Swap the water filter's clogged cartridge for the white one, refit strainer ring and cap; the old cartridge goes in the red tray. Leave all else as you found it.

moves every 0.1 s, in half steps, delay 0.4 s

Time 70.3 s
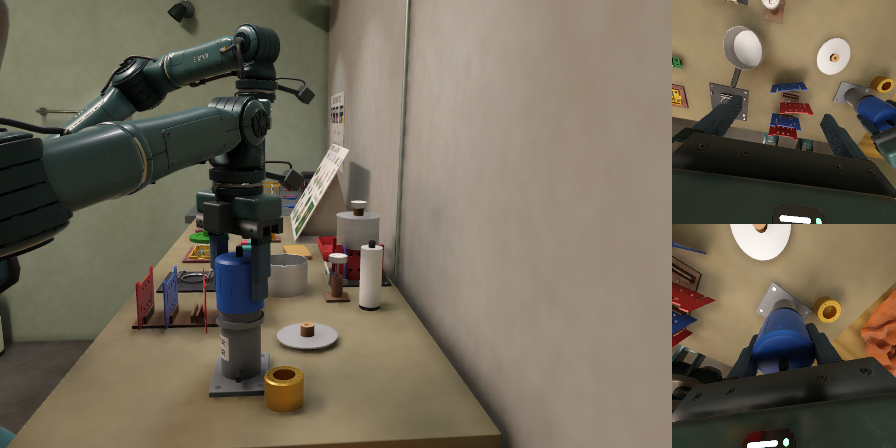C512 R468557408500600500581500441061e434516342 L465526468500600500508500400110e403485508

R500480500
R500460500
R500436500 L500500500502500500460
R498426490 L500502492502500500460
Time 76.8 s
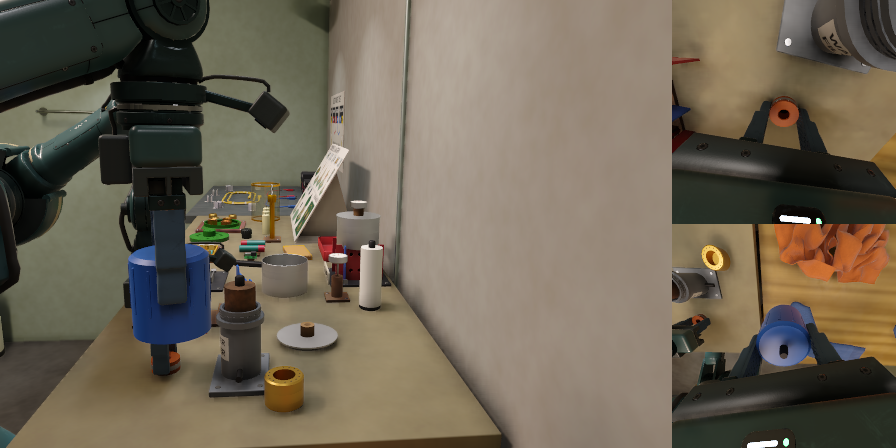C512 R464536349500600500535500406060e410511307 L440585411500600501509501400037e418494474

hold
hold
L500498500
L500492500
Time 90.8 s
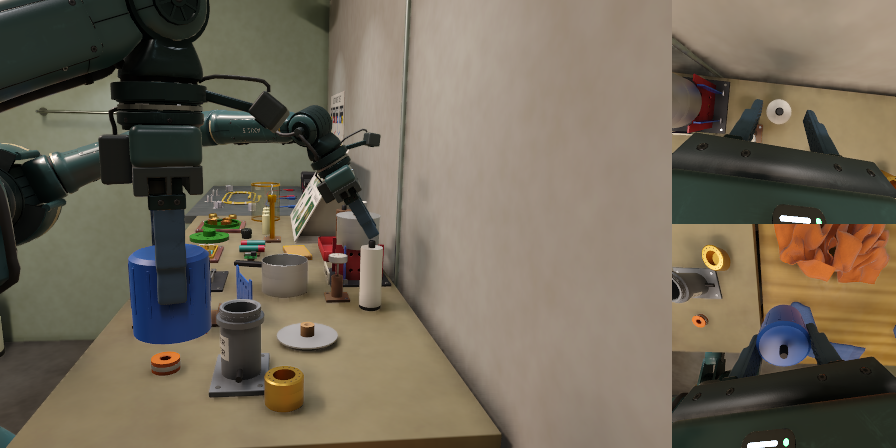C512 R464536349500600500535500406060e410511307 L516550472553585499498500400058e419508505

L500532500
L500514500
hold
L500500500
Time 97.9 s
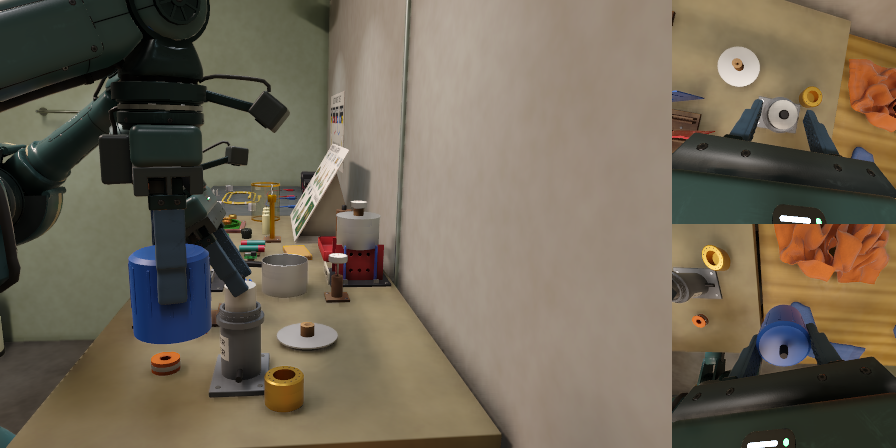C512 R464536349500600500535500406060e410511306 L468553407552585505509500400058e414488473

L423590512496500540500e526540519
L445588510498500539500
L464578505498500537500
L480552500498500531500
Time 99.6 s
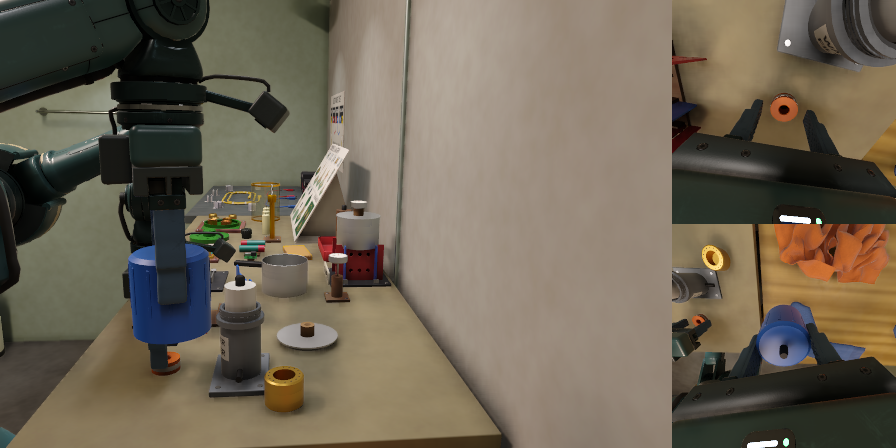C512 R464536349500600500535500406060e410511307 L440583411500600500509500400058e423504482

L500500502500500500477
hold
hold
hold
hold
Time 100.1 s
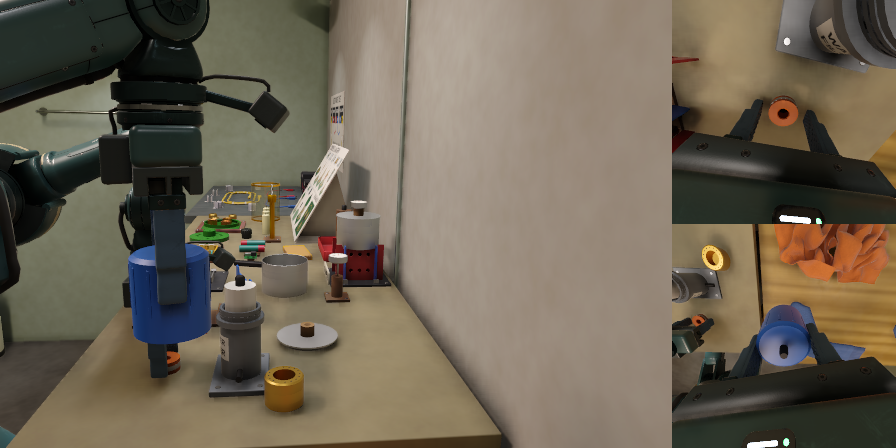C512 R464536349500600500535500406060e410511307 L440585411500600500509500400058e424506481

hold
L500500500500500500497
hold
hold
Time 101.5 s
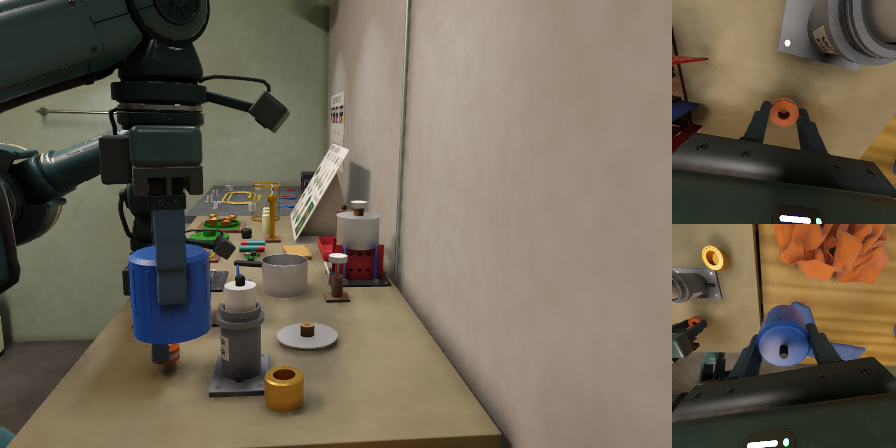C512 R464536349500600500535500406060e410511307 L440581411500600500509500400037e423503482

L561420489
L573434487
L581460487
L577488488
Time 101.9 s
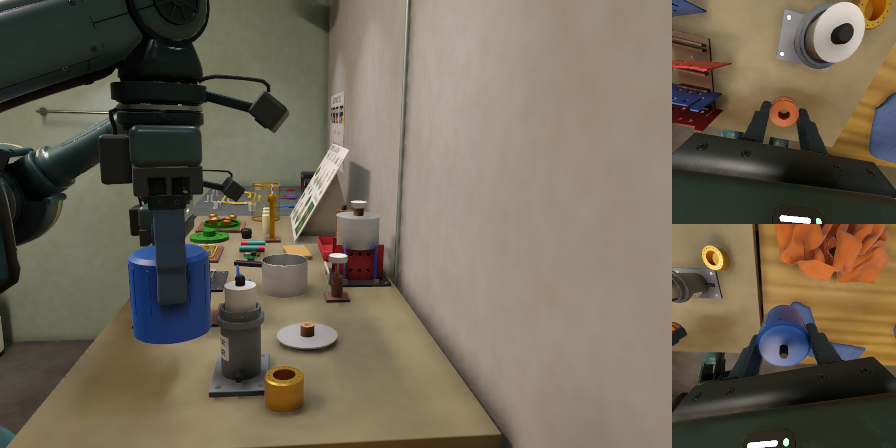C512 R464536349500600500535500406060e410511307 L445558411500600500509500400037e419496481

L554510493
L528520496
L510516500
L504508499500500500500
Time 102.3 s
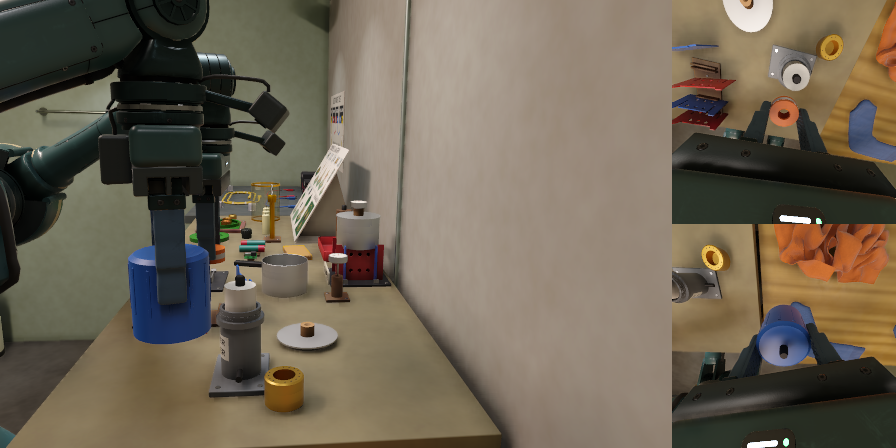C512 R464536349500600500535500406060e410511307 L460544408500600500509500400037e420497472

hold
hold
hold
L500508500e498496500
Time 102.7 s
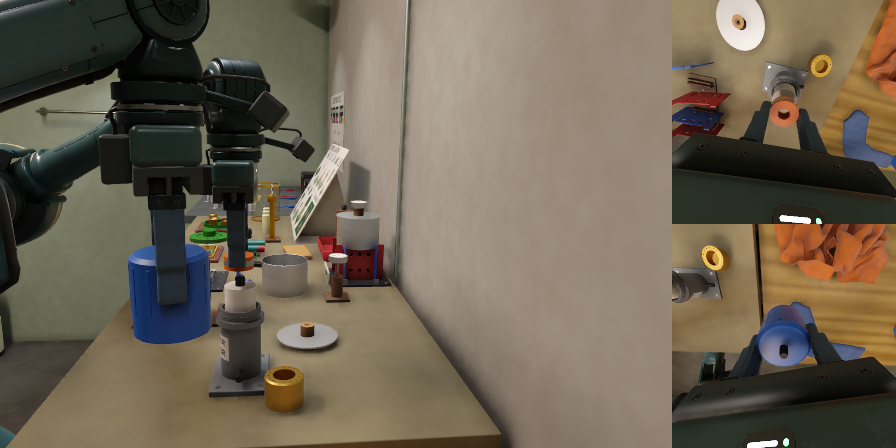C512 R464536349500600500535500406060e410511307 L467547407500600500509500400037e421501466

L500516500
L500522500
L500524500
L500520500
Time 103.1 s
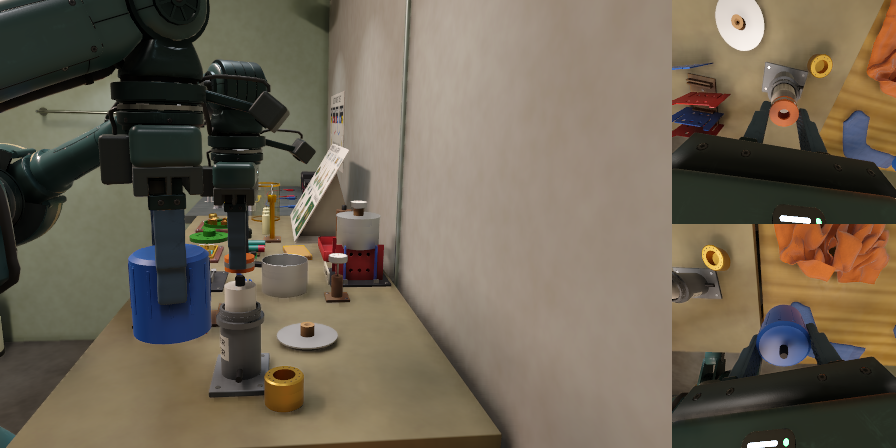C512 R464536349500600500535500406060e410511307 L467547407500600500508500400037e421501466

L500514500
L500508500
hold
hold
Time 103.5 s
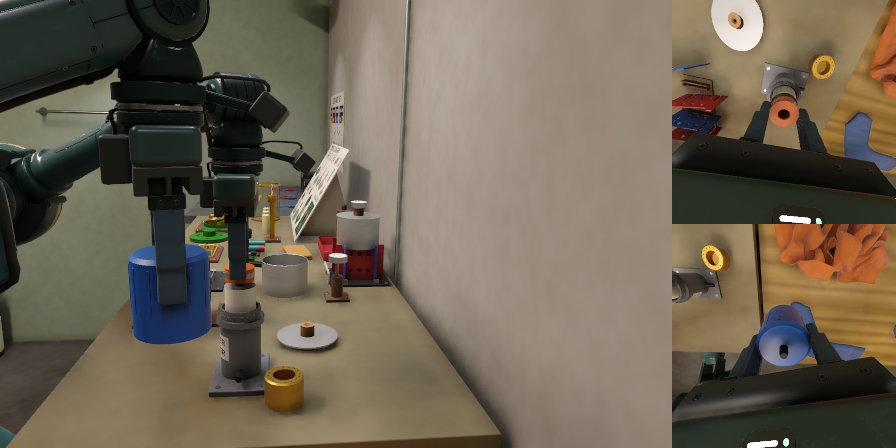C512 R464536349500600500535500406060e410511307 L467551407500600500509500400037e422502467

L500500500
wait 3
L500500500500500500519
hold
hold
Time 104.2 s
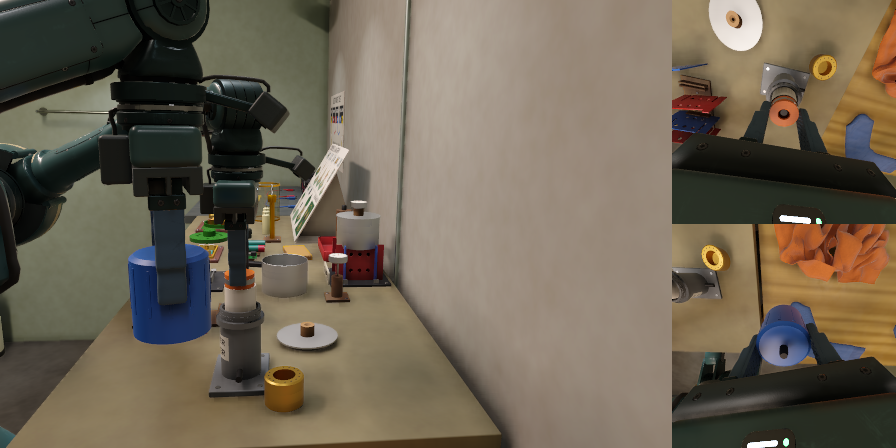C512 R464536349500600500535500406060e410511307 L467553407500600500509500400037e422502467

hold
hold
hold
L500496500
L500484500
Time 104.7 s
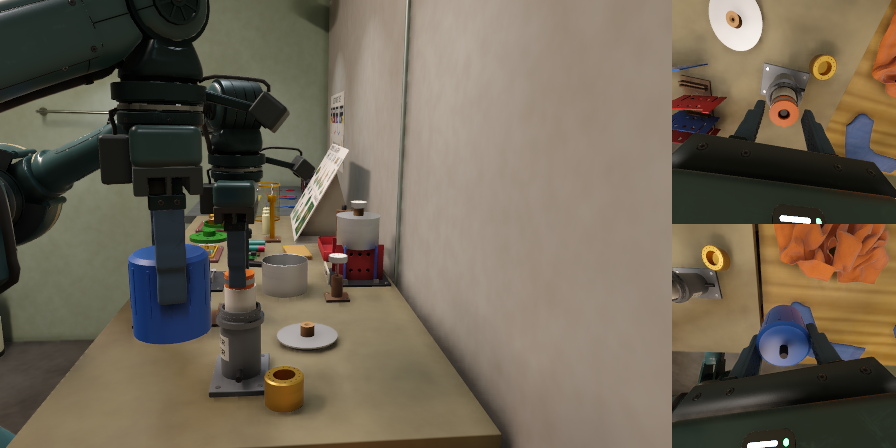C512 R464536349500600500535500406060e410511307 L467553407500600500509500400056e422502467

R501498504500498500500 L497468507
R501496516500492500500 L489452527
R502494538500484500500 L481448553
R503490565498474500500 L471454578
R506488587498468500500 L465468595
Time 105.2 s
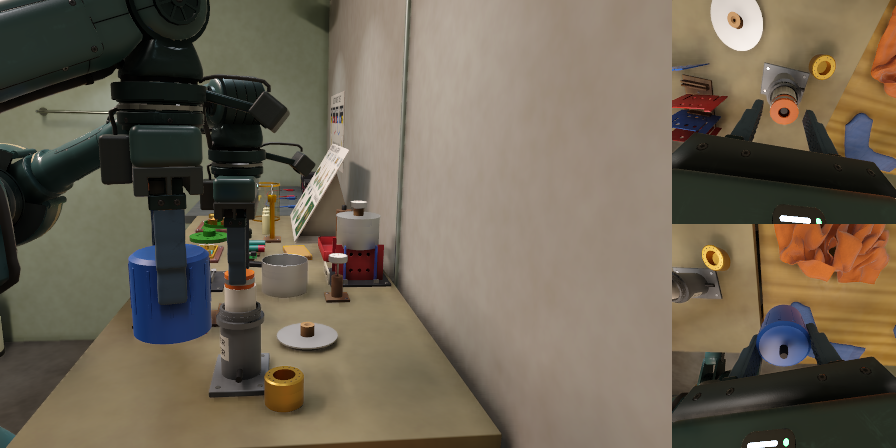C512 R464536349500600500535500406060e410511307 L467551407500600500509500400056e422502467

R506488599500468500500 L463480604e472474608
R506490605502468500500 L461486606
R506492605502468500500e539478567 L461490606
R508496607500466500500e536478572 L461494606
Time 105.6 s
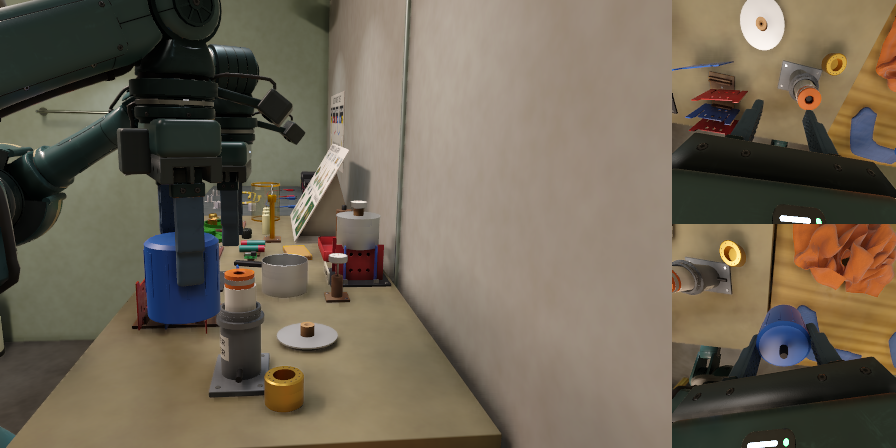C512 R465535358500600500548500412060e413510310 L463541419500600500509500400056e419496477

R508500605500466500500 L463498606
R507508603500470500500 L464500600
R506518599500476498500 L469500586
R505534583502484498500 L477500564
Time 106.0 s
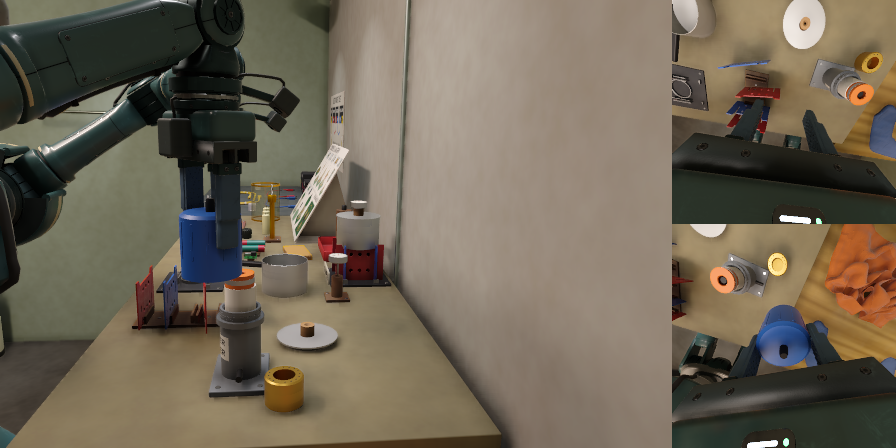C512 R466533378500600500565500424060e422505324 L456538438500600499509499400056e413492500

R503550553502492500500 L485500538e477502527
R503562524 L494500518
R501566506
R500558500e503520487
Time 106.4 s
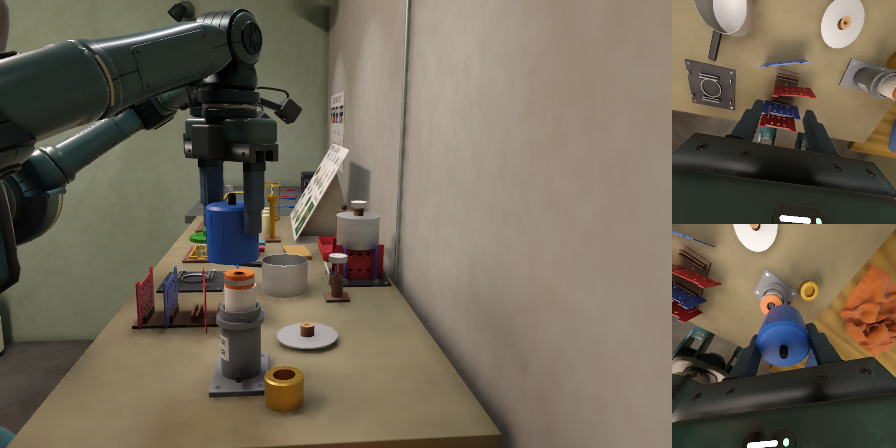C512 R468535402500600499581500441060e429503340 L448538461500600499509499400056e404495519

R500538500
R500518500
hold
hold
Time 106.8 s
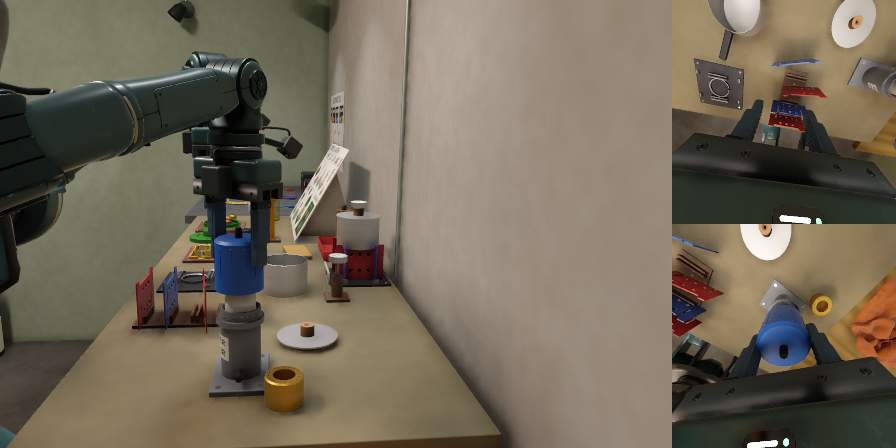C512 R468548407500600500582500442060e432509343 L447538465500600500509500400056e400495523

hold
R500500500
R498504500
R498508500
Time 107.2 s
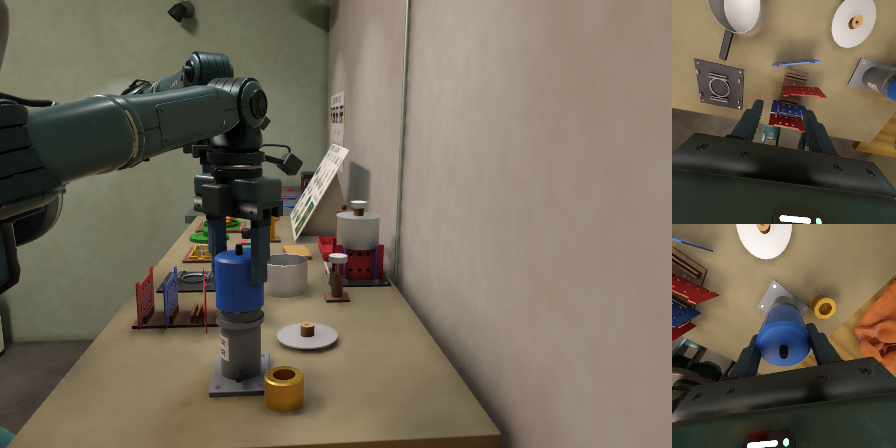C512 R468552407500600500582500442060e433510342 L447538464500600500509500400056e400495523

R500510500
R500512500
R500512500
hold
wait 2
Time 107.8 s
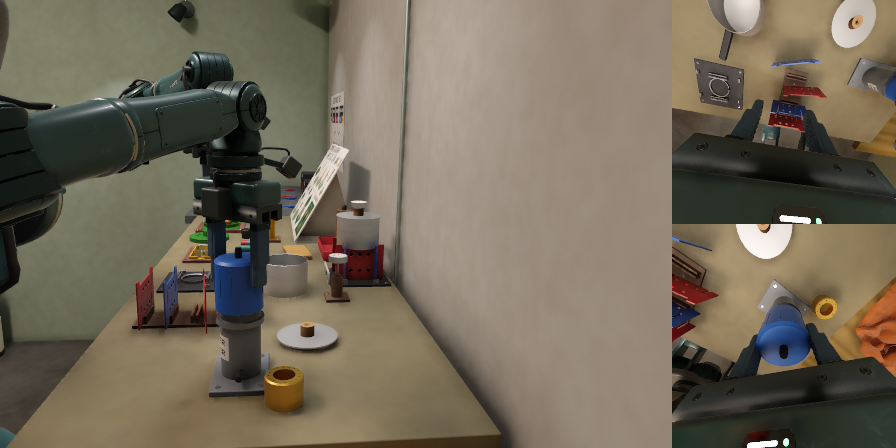C512 R468553407500600500582500442060e433511342 L447538464500600500509500400056e400495523

R498504498
R498502498500500500514
hold
R500500498
L500500500
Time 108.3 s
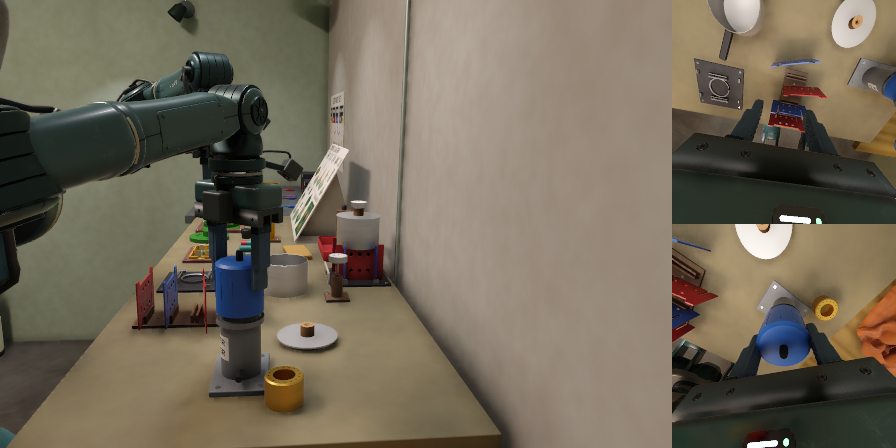C512 R468554407500600500582500442060e433511342 L447538464500600500509500400056e400495523

R500502502
R500512502
R500524502
R502522500
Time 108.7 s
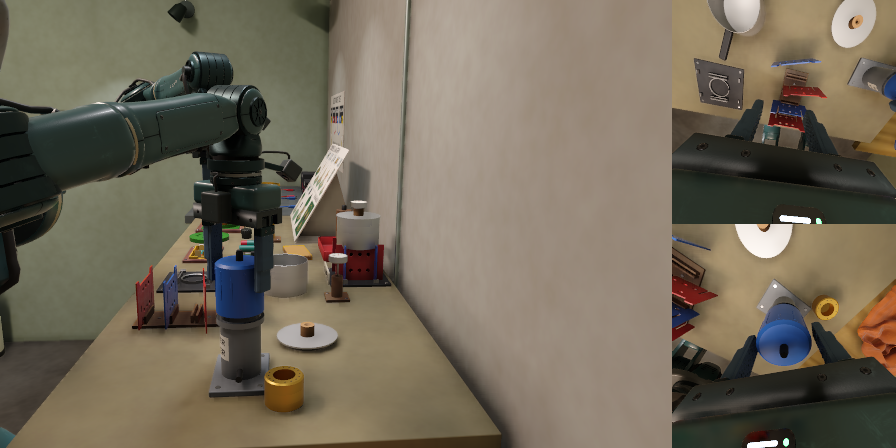C512 R468554407500600500581501442074e433512341 L447538464500600500509500400056e400495523

R502514500
hold
hold
R500500500500500500460
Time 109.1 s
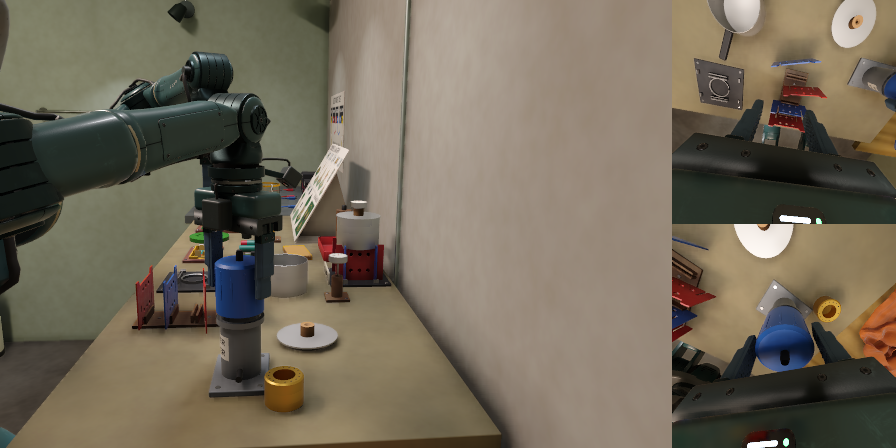C512 R468557407500600500582500442074e433513341 L447538464500600500509500400056e400495523

R500500500500500500460
R500500500500500500460
R500500500500500500460
R498500500500500500490
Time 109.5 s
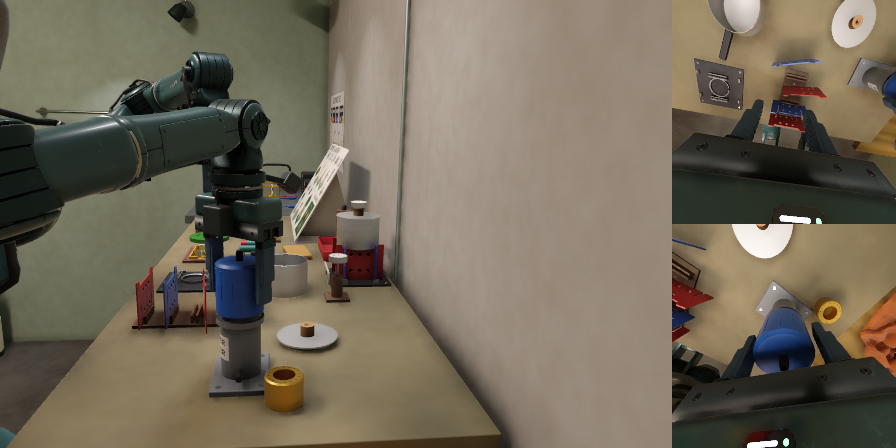C512 R468558407500600500582500442074e433513341 L447538464500600500509500400056e400495523

R498500500500500500490
R498500500500500500490
hold
hold
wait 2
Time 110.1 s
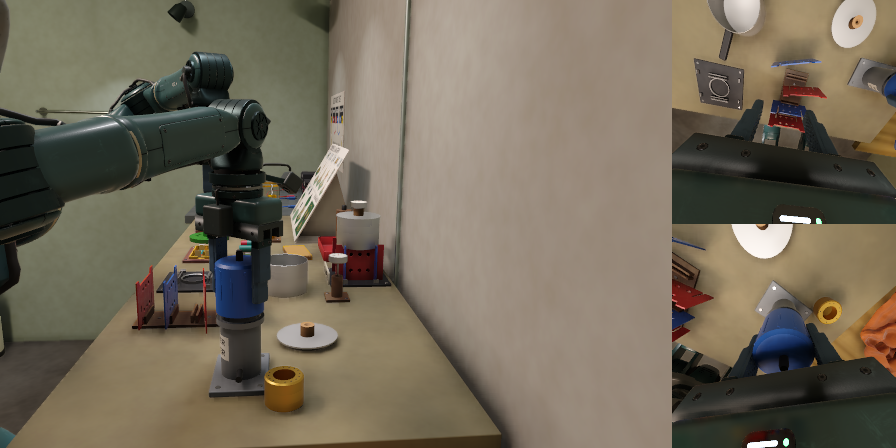C512 R468558407500600500581500442061e433513341 L447538464500600500509500400056e400495523

R498502500
R498506500
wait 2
R498506500500514500500
R498506500500536500500
R498506500500568500500
R498506500500594500500
R500506500500608500500e496484501
R500506500500612500500
R500506500500612500500
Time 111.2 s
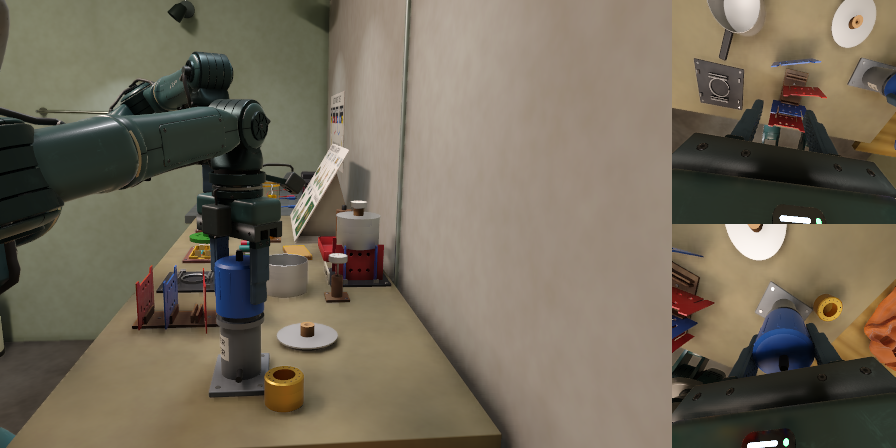C512 R468558407500600500574500433061e433513341 L447538464500600500509500400056e400495523

R500506500500612500500
R500508500500612500500e494484501
R500508498500612498500e492480502
R500508498500612498500e492482502
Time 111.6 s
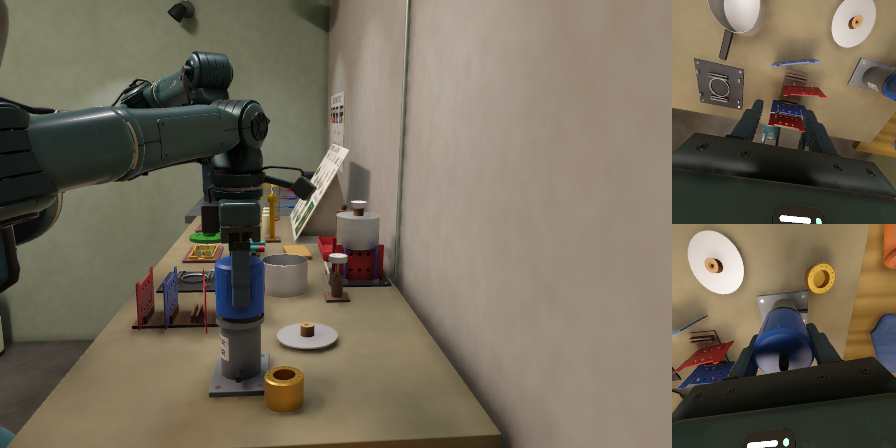C512 R468558407500600500512500401061e433510341 L446538464500600500509500400056e400495523

R500508498500614498500
R500508498500614498500
R500508498500612498500
R500508498500612498500
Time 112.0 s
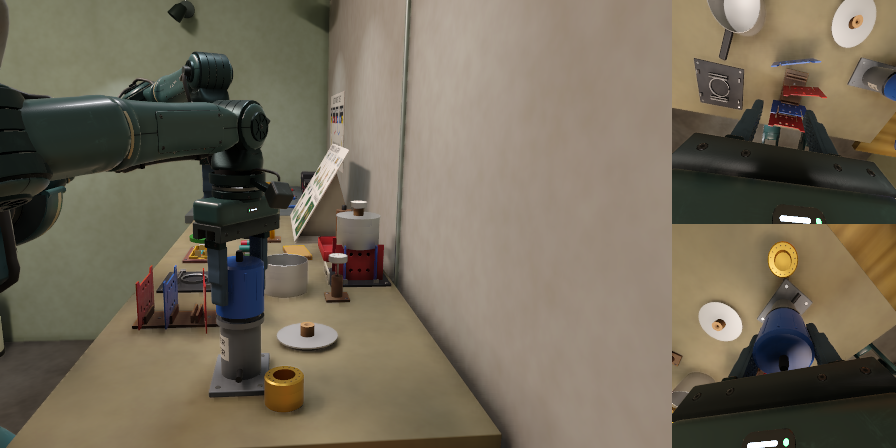C512 R468558407500600500437500422061e431507342 L446538464500600500509500400056e400495523

R497508496498612500500e491478504
R497508496498612500500e489474506
R497508496498612500500
R497508496498614500500
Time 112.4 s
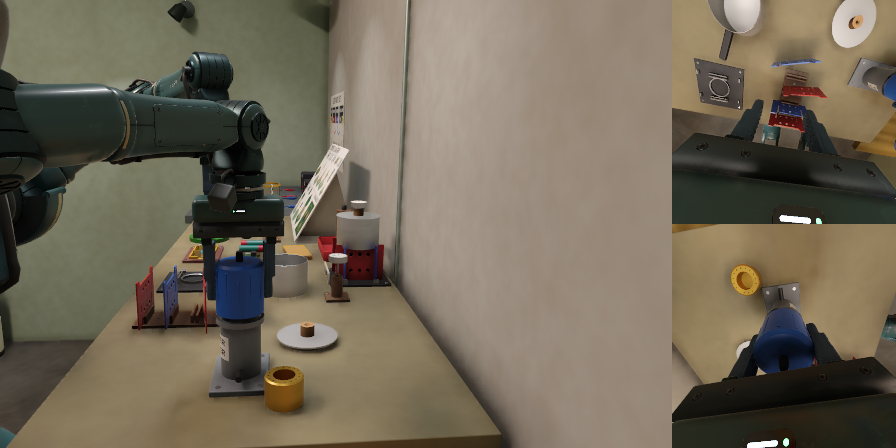C512 R468559407500600501400500491061e430504342 L447538464500600500509500400056e400495523

R497508496498614500500
R497508496498612500500
R495508497498612500500e488476511
R495508497498612500500e486474513
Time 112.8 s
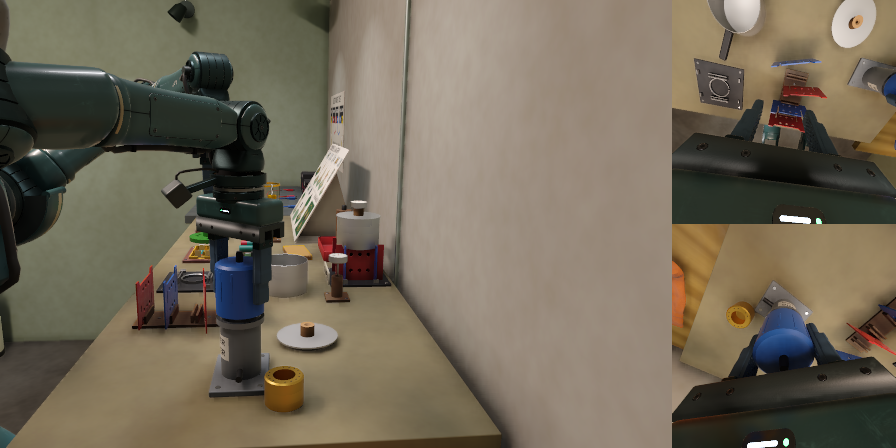C512 R468559408500600501418500557061e428500343 L447538464500600500509500400056e400495523

R495508497498612500500e486474513
R495508497498612500500e487476515
R496508499498612500500e487476517
R496508499498612500500e487476517
